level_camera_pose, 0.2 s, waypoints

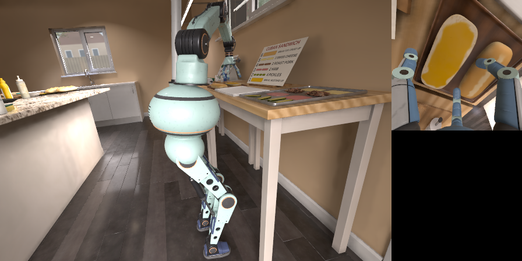R 261 73 1440, 0 100 0, -98 0 -18, 108, tips 0 -87 145, 43 25 147, -43 25 147. Base. Camera 1028, -3 32 95, 100 9 0
R565518610500600500402500482108t500500500i500500500m500500500 B500500500

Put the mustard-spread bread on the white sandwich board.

R565524613500600500401500484107
